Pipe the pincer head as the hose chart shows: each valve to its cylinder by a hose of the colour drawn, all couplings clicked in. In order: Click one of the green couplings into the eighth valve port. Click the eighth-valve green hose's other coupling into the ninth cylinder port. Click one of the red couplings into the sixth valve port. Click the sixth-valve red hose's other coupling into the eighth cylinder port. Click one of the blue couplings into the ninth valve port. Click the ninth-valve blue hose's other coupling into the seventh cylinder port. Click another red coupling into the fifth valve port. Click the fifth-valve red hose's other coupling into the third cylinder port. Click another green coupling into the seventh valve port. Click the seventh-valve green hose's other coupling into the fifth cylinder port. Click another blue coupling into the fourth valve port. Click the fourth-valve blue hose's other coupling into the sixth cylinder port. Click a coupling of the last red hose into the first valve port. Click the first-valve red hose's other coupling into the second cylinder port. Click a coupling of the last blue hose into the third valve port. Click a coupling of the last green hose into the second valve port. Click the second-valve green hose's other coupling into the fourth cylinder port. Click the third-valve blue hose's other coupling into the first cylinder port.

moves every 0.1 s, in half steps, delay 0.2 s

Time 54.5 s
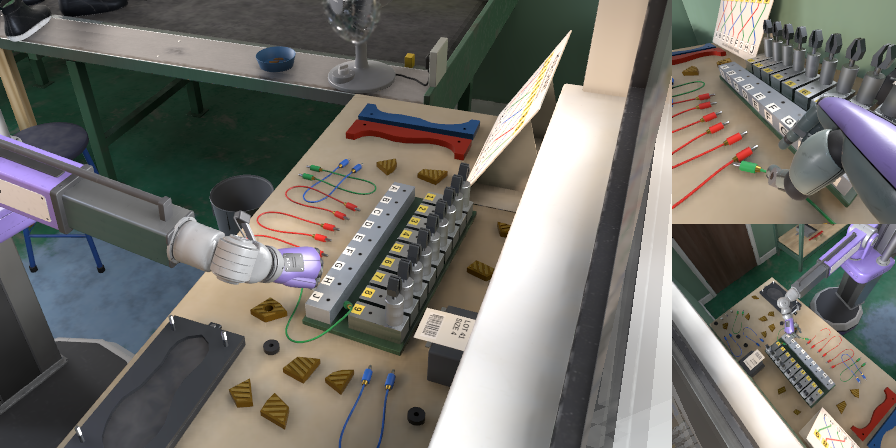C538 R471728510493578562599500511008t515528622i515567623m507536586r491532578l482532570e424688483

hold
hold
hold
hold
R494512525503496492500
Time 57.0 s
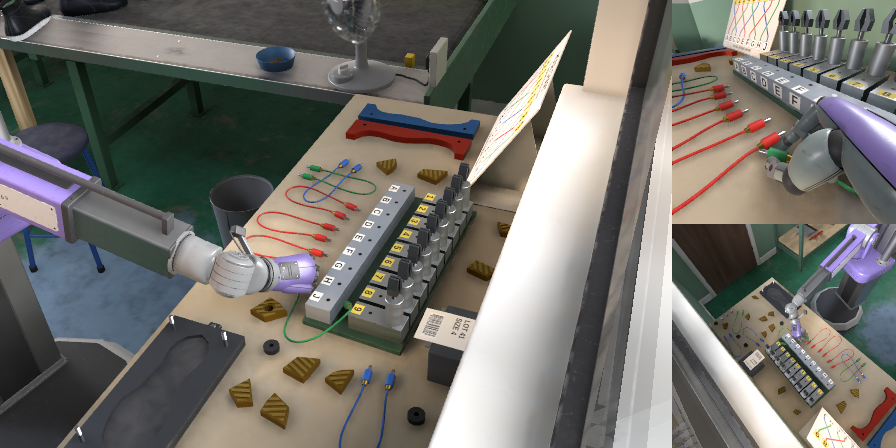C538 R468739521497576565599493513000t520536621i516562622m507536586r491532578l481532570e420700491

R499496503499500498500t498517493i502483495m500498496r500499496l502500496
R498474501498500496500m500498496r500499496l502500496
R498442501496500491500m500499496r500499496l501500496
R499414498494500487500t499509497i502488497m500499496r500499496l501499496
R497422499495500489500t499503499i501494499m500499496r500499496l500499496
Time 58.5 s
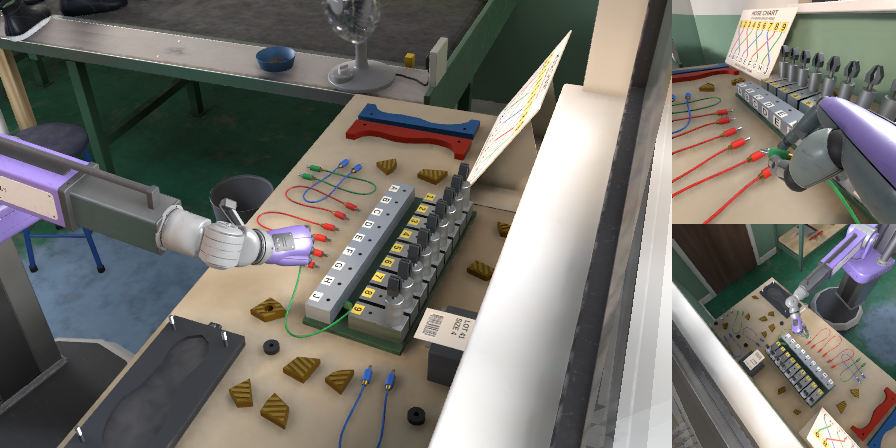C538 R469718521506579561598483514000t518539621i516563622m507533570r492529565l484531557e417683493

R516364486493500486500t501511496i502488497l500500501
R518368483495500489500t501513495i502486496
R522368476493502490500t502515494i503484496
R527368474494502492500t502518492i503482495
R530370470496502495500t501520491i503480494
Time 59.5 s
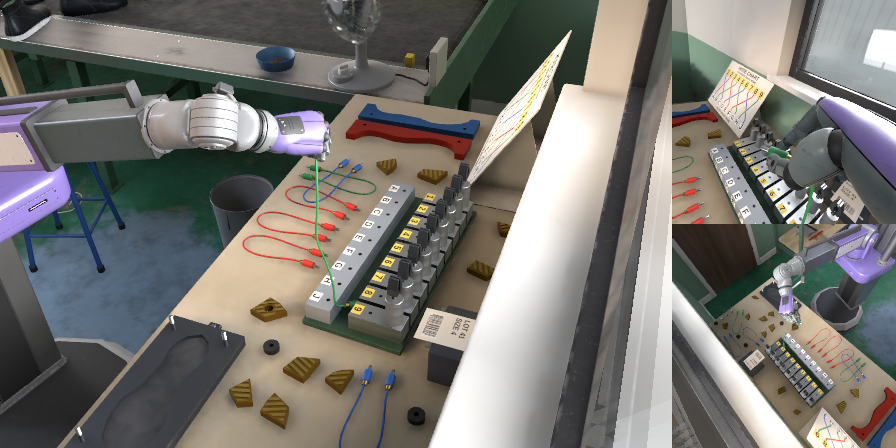C538 R484650508516585550595474514000t520539622i516561622m507533570r492529564l483531557e427627486

R486384509497506517500i501493498
R448418544498506519500t499512495i501490497
R418458574498504519500t500515494i502488497
R404494587497500517500t500516493i502485496
R407522584499498516500t501518492i503482495
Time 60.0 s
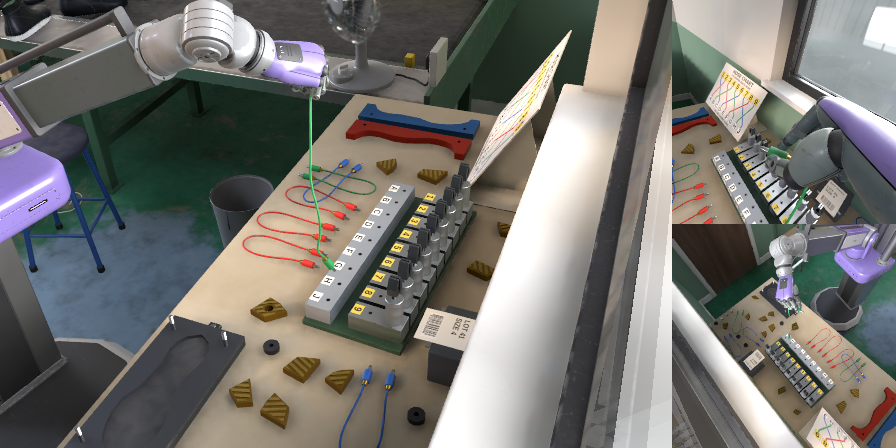C538 R477630514507588547599487510000t520539622i516562622m507533570r492529564l483531556e425601493

R412538577500498513500t501519491i503479494
R426544564501496511500t501520490i504479493
R438546551502496508500
R451544536501496506500
R464538526501496506500
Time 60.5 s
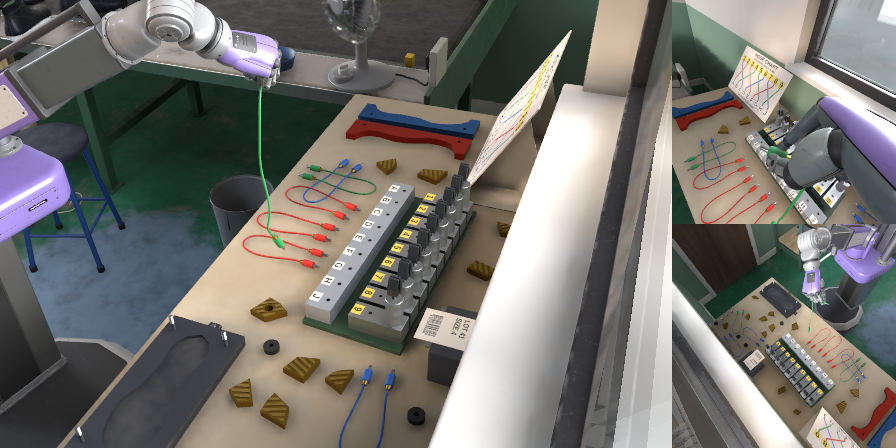C538 R457639532497589546599497511000t521540622i517562622m507533570r492529564l483531556e409608509

R475526516t500516492i501481494
R488512508501498502500t499510496i499488497
Rt499508497i499491498
hold
Ri501491498
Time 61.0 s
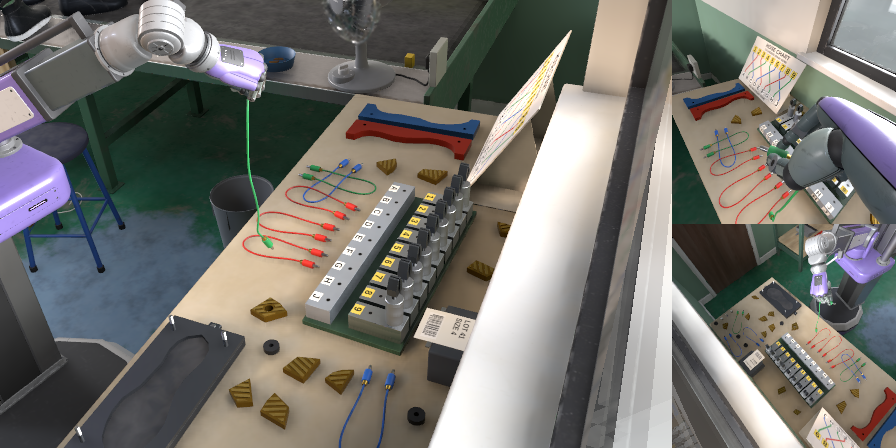C538 R452645536494588547599500513000t520539622i516563622m507533570r492529564l483531556e405613512

Ri501492498
hold
hold
hold
hold
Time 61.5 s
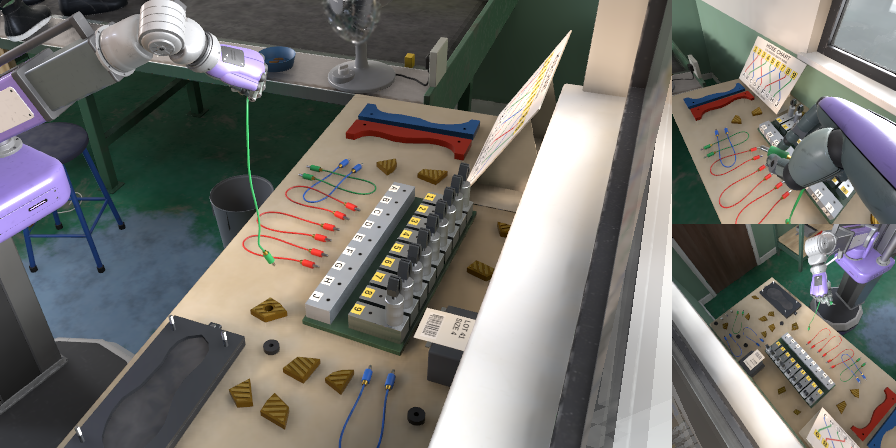C538 R452645536494588547599500513000t520539622i516563622m507533570r492529564l483531556e406613512

hold
hold
hold
hold
hold
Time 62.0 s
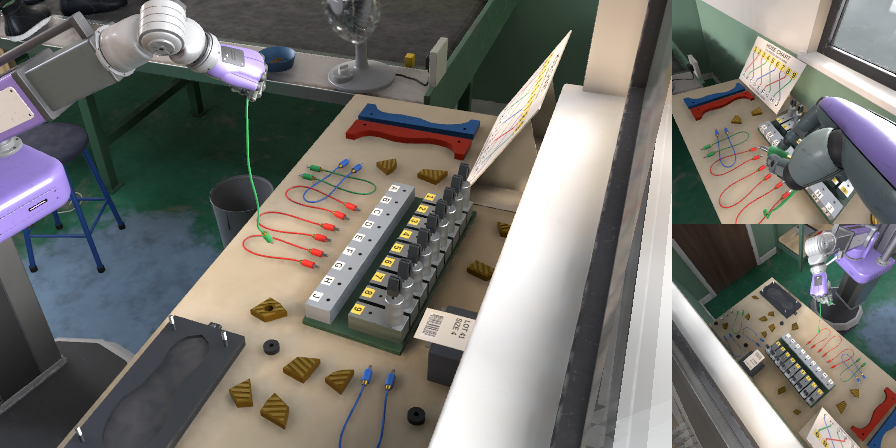C538 R452645536494588547599500513000t520539622i516563622m507533570r492529564l483531556e406613512

hold
hold
hold
hold
hold
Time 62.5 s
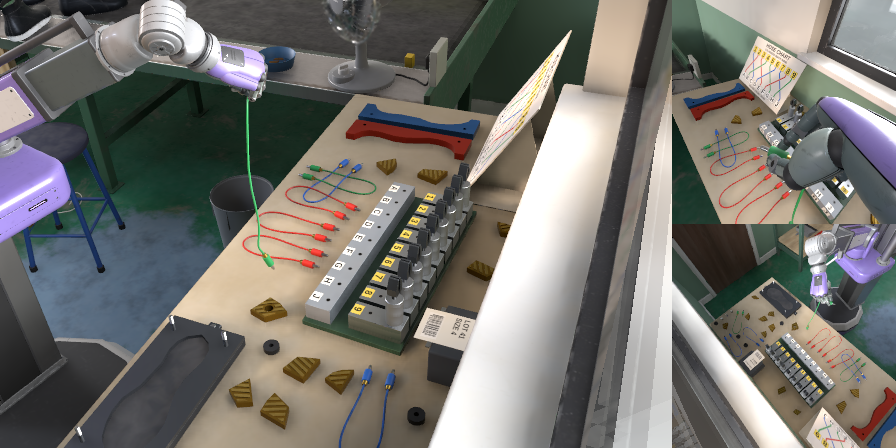C538 R452645536494588547599500513000t520539622i516563622m507533570r492529564l483531556e406613512

hold
hold
hold
hold
hold
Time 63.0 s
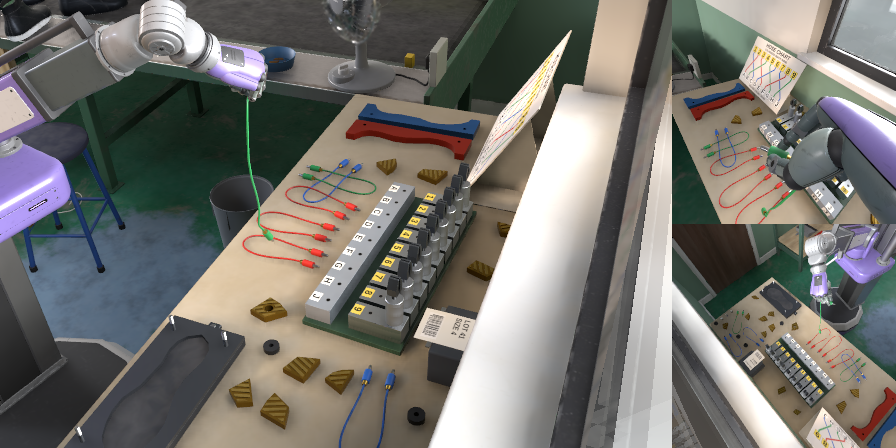C538 R452645536494588547599500513000t520539622i516563622m507533570r492529564l483531556e406613512

hold
hold
hold
hold
hold
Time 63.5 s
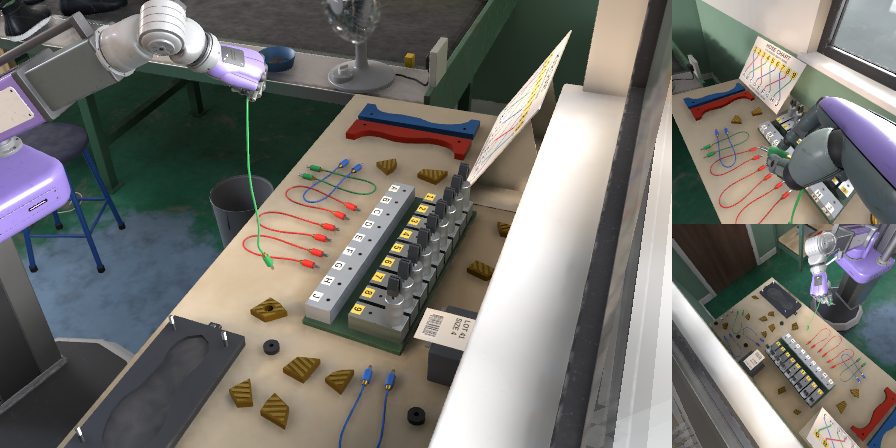C538 R452645536494588547599500513000t520539622i516563622m507533570r492529564l483531556e406613512

hold
hold
hold
hold
hold
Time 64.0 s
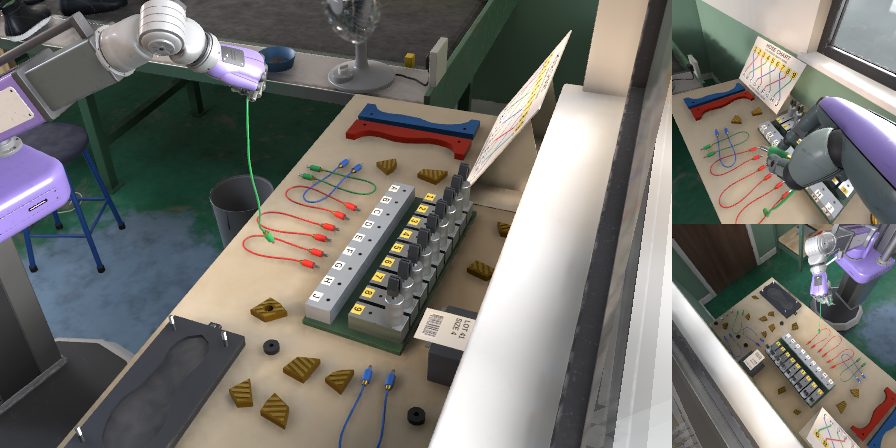C538 R452645536494588547599500513000t520539622i516563622m507533570r492529564l483531556e406613512

hold
hold
hold
hold
hold
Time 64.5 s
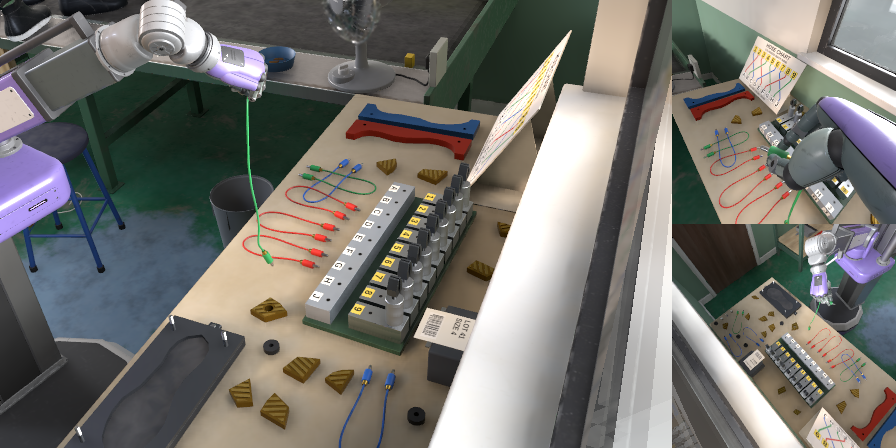C538 R452645536494588547599500513000t520539622i516563622m507533570r492529564l483531556e406613512

hold
hold
hold
R498524505
R498552510
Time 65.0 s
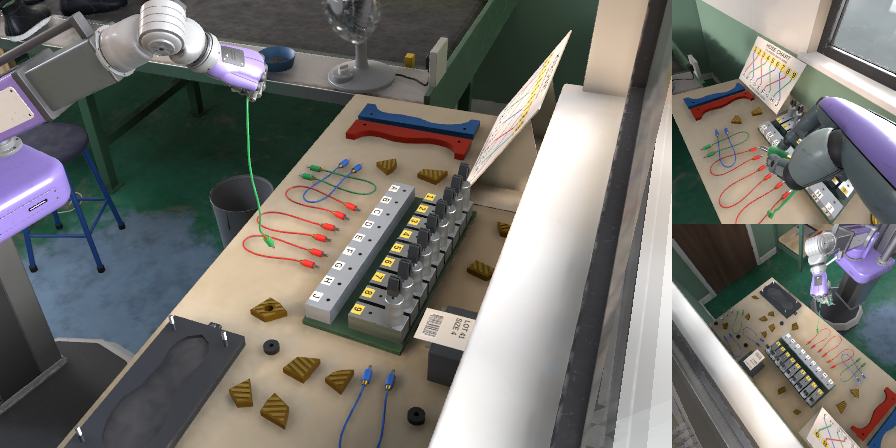C538 R452645536494588547599500513000t520539622i516563622m507533570r492529564l483531556e406613512

R493576499
R484586476t500511496i501490498
R476590445499500498500t501513494i502488497
R467588421495498498500t501515493i502485496
R464582404484494494500t501516492i503482495
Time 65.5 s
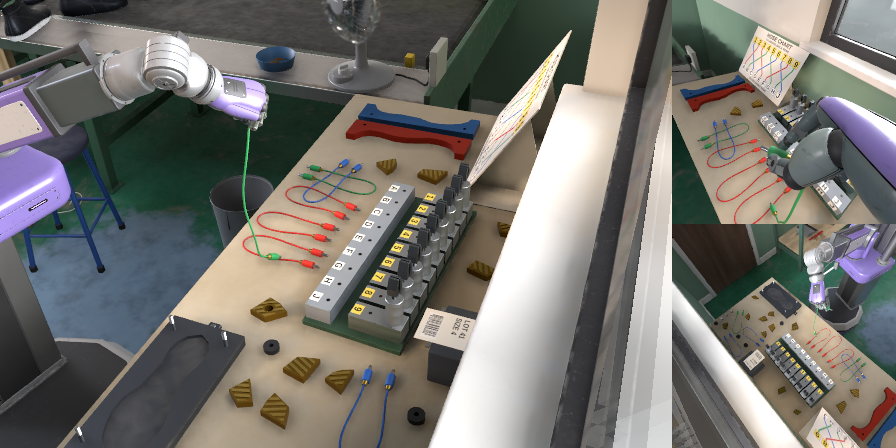C538 R450663533494588547599500513000t520540621i516563622m507533570r492529564l483531556e403629509

R466576399471490489500t500518492i503480494
R470572399462486485500t500519490i503478493
R476574398457484483500t500519491i504478493
R488572404452482483500
R500570411447482481500
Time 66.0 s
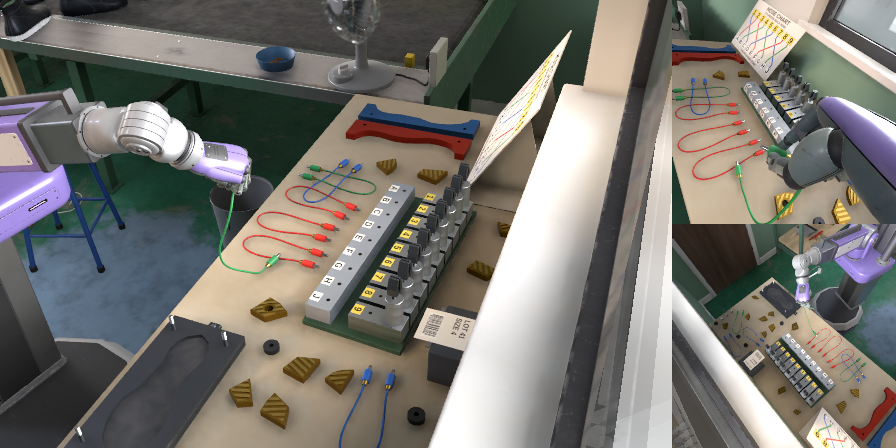C538 R443683507500597525597494523000t521541621i516563622m507533570r492529564l483531556e394643495

R519560427444482480500
R535550444444480480500
R556540465444480480500
R569534483446480479500
R583526503445480477500
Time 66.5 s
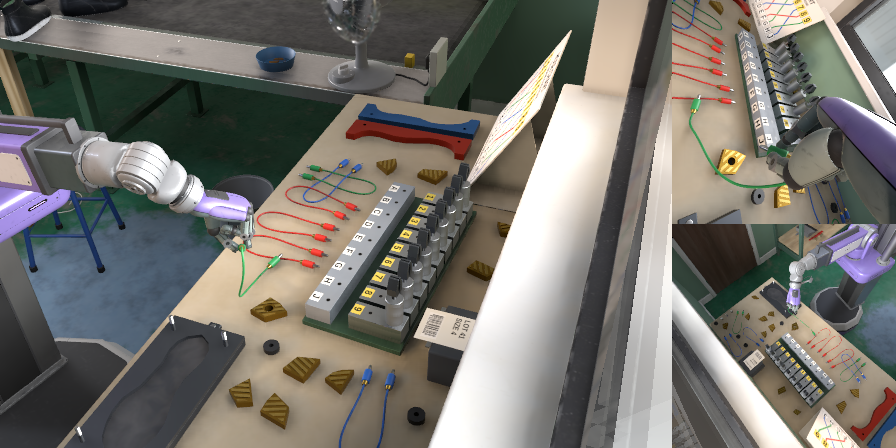C538 R449699489516597481590493542000t521541621i518563623m507533570r492529564l483531556e395654494

R593522523445480477500
R598522544446480479500
R600526561448480478500
R589536562458484480500
R577546555466486485500
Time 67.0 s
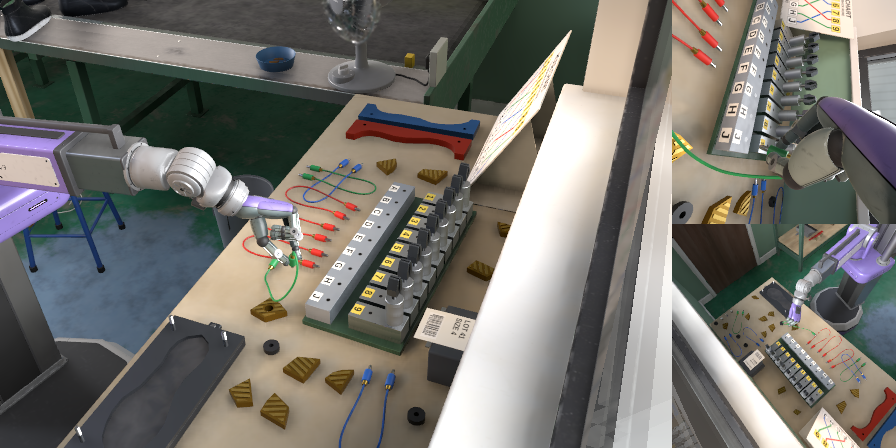C538 R473705494537575446581502558000t521541621i518563623m507533570r492529564l483531556e409665509

R556550535481492491500
R541550521493496494500
R526542508
R516532501
R506518499t499513495i500484496
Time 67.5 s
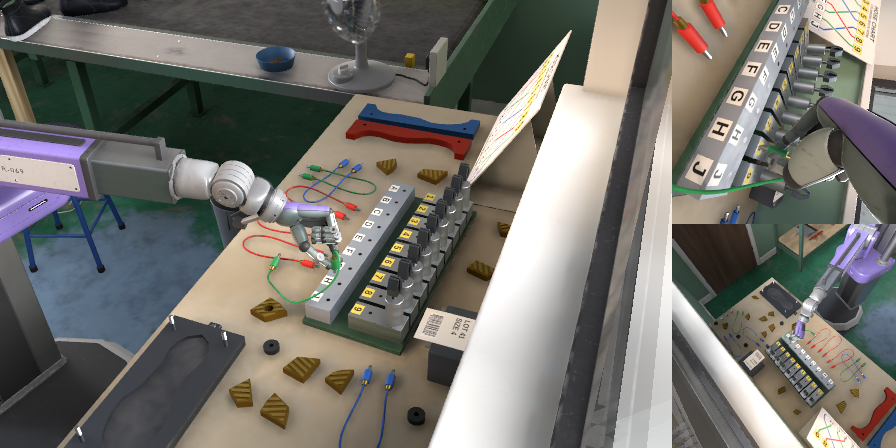C538 R488718501546563437578506563000t521541621i518563623m507533570r492529564l483531556e419679518

Rt499507498i499490498
hold
Rt499509496i501492498
Rt499510496
hold
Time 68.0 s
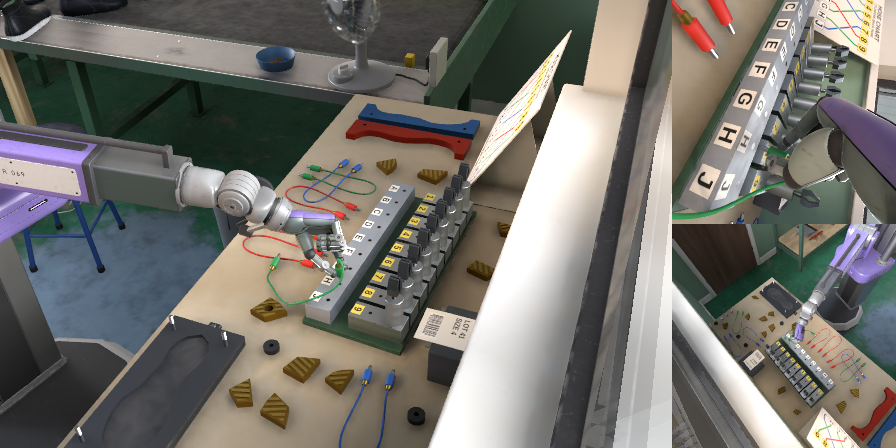C538 R488720501546563438578505563000t521538622i516562622m507533570r492529564l483531556e420681518

R498498501498500501500
R496502502489500505500
R495508504479500508500
R496510506481500507500
R499508503
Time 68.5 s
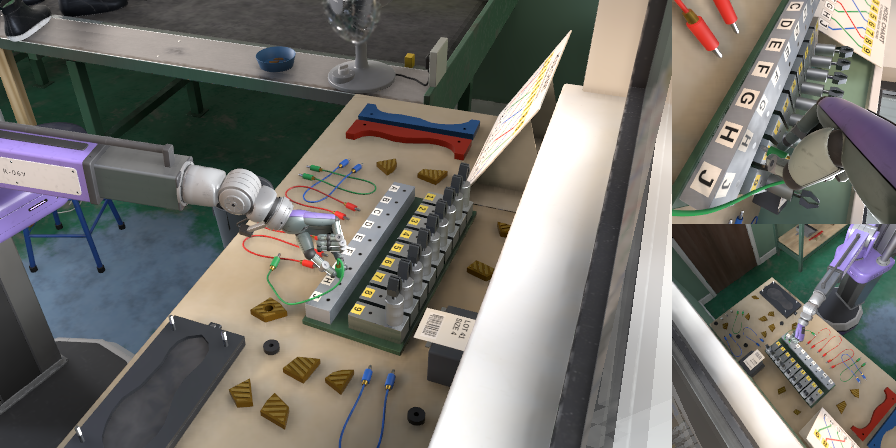C538 R488721501545560433577512562000t521539622i516562622m507533570r492529564l483531556e421682520

R499504498
R499502498
hold
hold
R497498499
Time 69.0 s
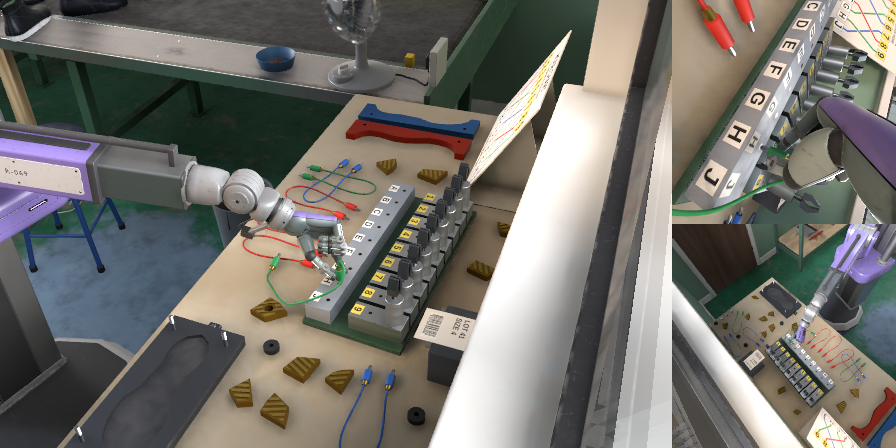C538 R488722502544558431577516562000t521539622i516562622m507533570r492529564l483531556e422683522

hold
hold
R497500499
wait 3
Rt496509497i501493498
Rt496509498i501493498l500500501
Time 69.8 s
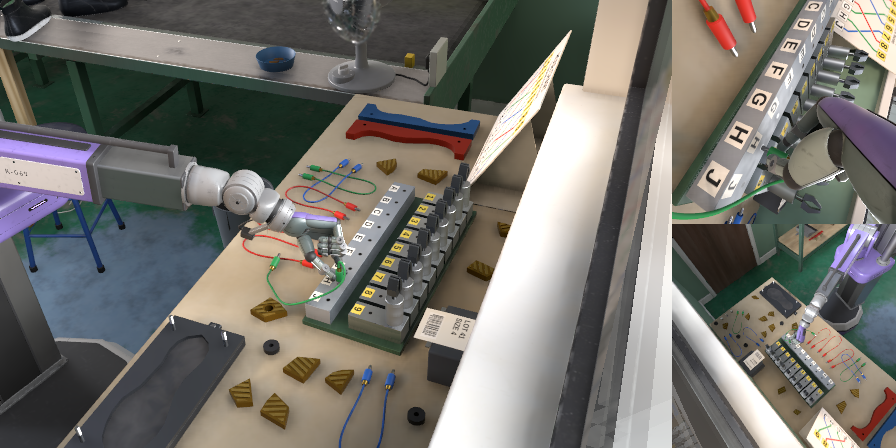C538 R488723501544558431577516562000t520545620i517557621m507533570r492529564l483531556e422684521

Rt495493502i500499500m500501509r499501507l500501508
R497500499t496496502i500498499m499503517r499503514l499502515
R497502499t497498501i501496499
hold
Rt499503500i500501500m500502504
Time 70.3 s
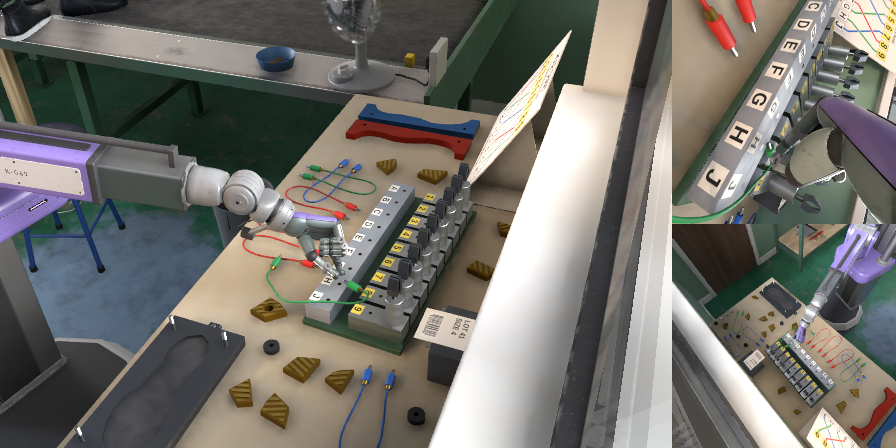C538 R488723501544558431577516562000t516541622i517555621m506534581r492530574l482531566e422684521

Ri500499500
R496490500504502500500t499495500i499505501
R494478501512506501500t499491499i499508501
R489470501521510501500t499488500i498510502
R485472501532516503500t499490500i498508501
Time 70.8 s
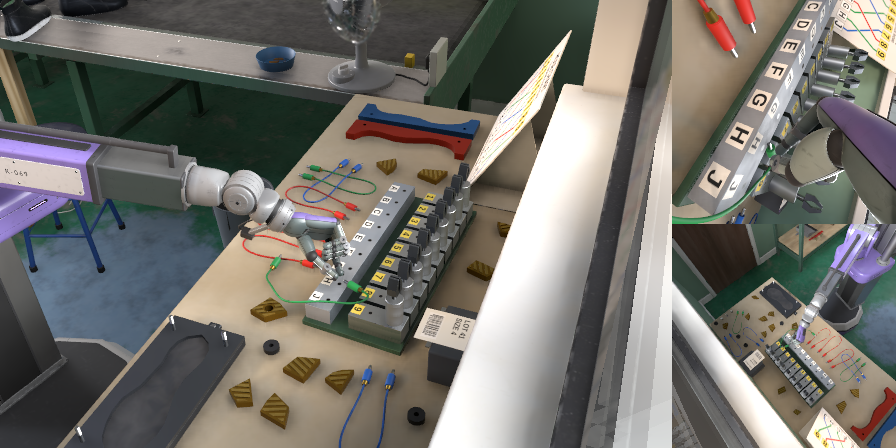C538 R488722502542560432578514561000t516538622i516559622m506536586r491532579l482532570e421682521

R479474503539520504500i499505501
R474478506546522503500
R468482506550524503500
R463486506553526504500
R460490508553526504500
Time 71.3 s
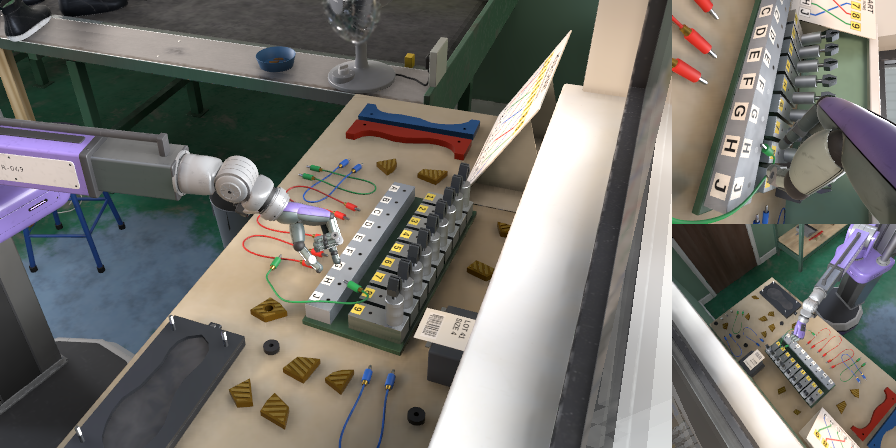C538 R482717503531581450587497549009t515528622i515567623m506537587r491532579l482532571e419674517

R458496509551526505500
R457498507551526505500
R457502507553524504500
R456504510553524504500
R455508508553526504500
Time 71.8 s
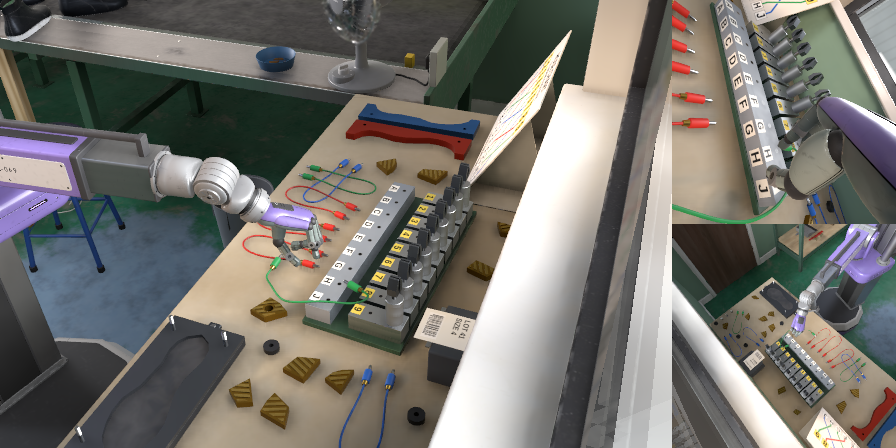C538 R470717507519598490596483520009t515528622i515567623m506537587r491532579l482532571e411672510

R455510508553526504500
R455514508551526505500
R456516510551524505500
R456518510551524505500
R459522511553524504500
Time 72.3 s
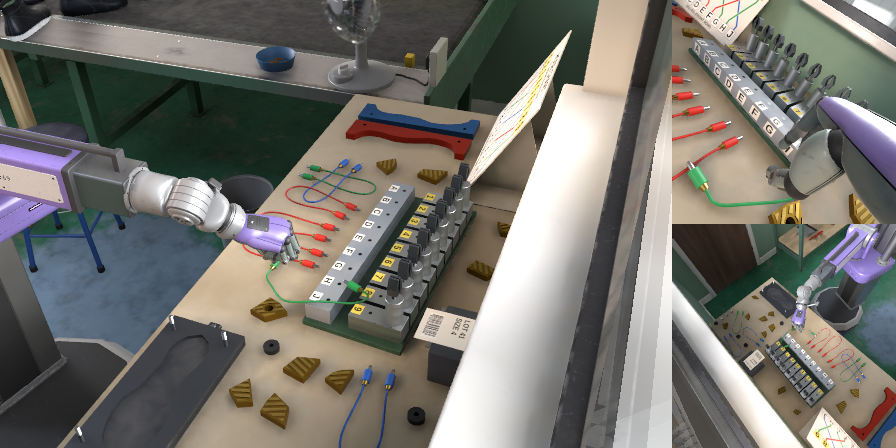C538 R460721511518594530598484490009t515528622i515567623m506537587r491532579l482532571e401676504

R463522511548524504500
R469522510544522504500
R475522507539518504500
R479522508532516503500
R485524509523512502500
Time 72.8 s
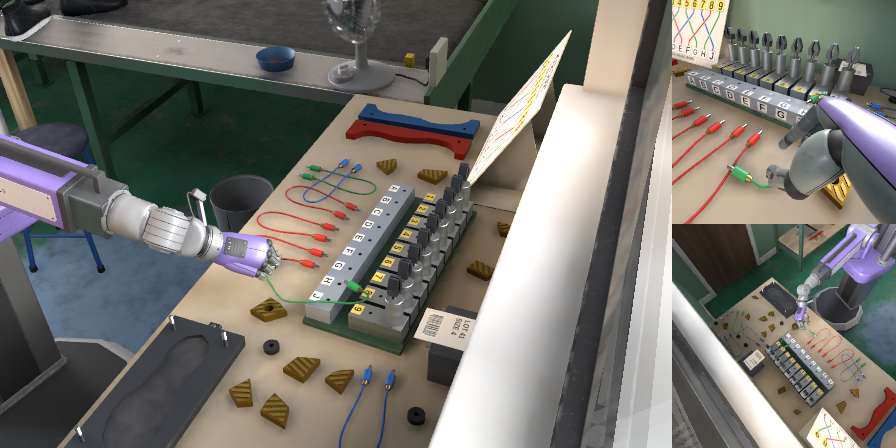C538 R453726515523578558595495469009t515528622i515567623m506537587r491532579l482532571e391686501

R490520507516508501500
hold
hold
hold
R507512528497502493500
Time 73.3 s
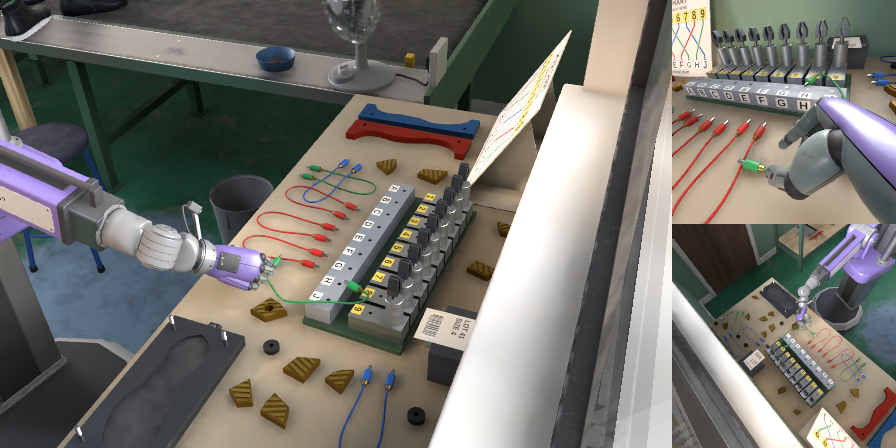C538 R451729516526571566593500463009t515528622i515567623m506537587r491532579l482532571e388691501

R515526555494504487500
R517532559495504489500
R512530541t500503500i500497500
R507528523t501505499i501496500
R504522514t501512497i501489498m500499498r500499497l501500498
R501520506t500502500i500498500m500499500r500500499l501500500
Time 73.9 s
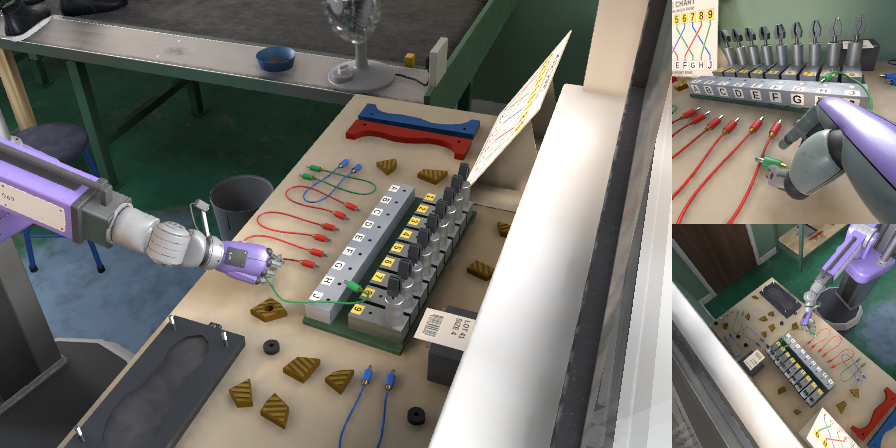C538 R454736527532571563592493461007t515529622i515566623m506537587r491532579l482532571e389699511

R498520501i500501500l500500501
R497514499t499496501i500503500m500500501
Rt497498501i501497500l500500501
Rt497506498i502487497m500499497r500499497l501500498
Rt498514495i503479494m500498496r500499496l502499496
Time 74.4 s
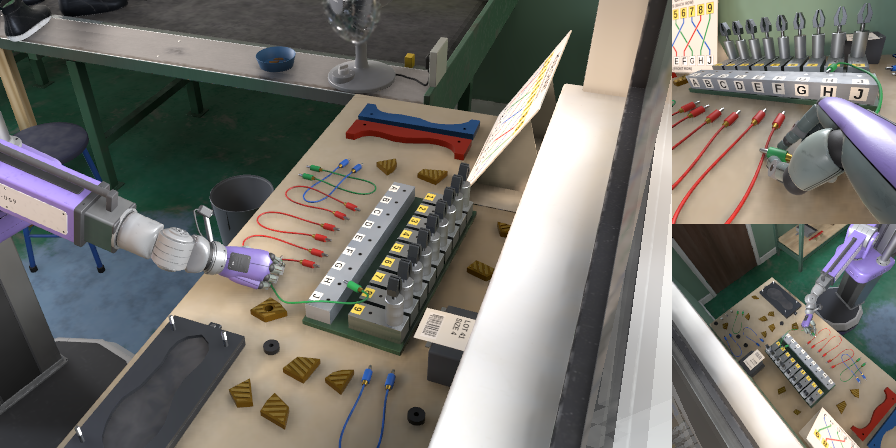C538 R455740528532570563592493461000t520536620i516563622m506536587r491532578l482532570e389701512

Rt498518493i503477492m500498496r500499496
R501502502t498518493i503477492m501498496r500499496l502499496
R501484502498500496500t498519492m501498496r500499496l502499496
R500460500497500493500m501499496r500499496
R500428500497500488500t499518493i502481493m500499496r500499496l501499496
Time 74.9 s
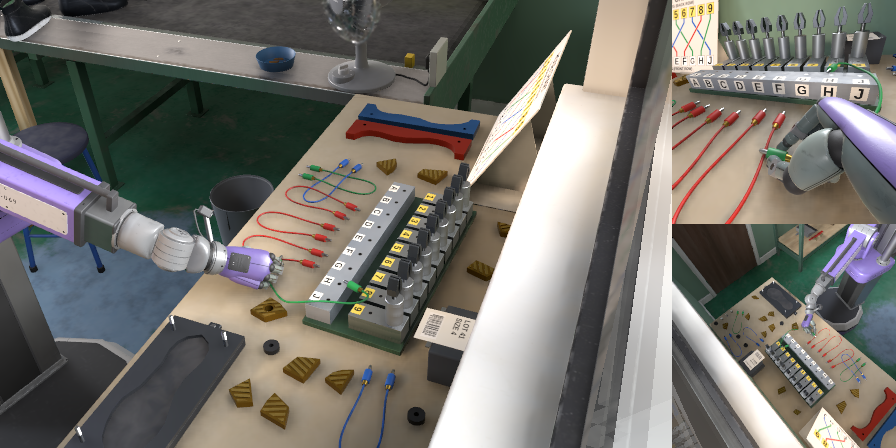C538 R455739528532571563592493461000t520537621i517560622m507533581r492530574l483531565e389701512

R501414497496500486500t499512496i501487496m500499496r500499496l501500497
R501438497t500511497i501488497m500499496r500499496l500500497
Rt500514496i502486496m500499496r500499496
Rt501516494i502483495m500500496r500499496l500501498
R497498499t500512496i501489497r500500496
